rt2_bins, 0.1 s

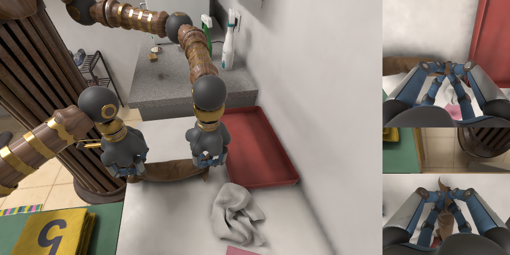R 526 -230 892, -1 0 -100, 34 94 0, 8, tips 0 -14 176, 13 0 176, 0 14 175, -10 -3 174. L 750 -123 890, 0 -1 -100, 34 94 -1, 9, tips 0 15 177, 13 0 176, -1 -14 177, -12 1 176. Base. Camera 834 -444 1419, -26 62 -74, 94 33 -5

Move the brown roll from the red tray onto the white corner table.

0 128 129 126 128 128 127 255 128 128 128 128 128 128 128 128 128 128 128 128 128 128 126 128 128 128 255 128 127 127 126 128 127 128 130 127 130 128 127 128 128 128
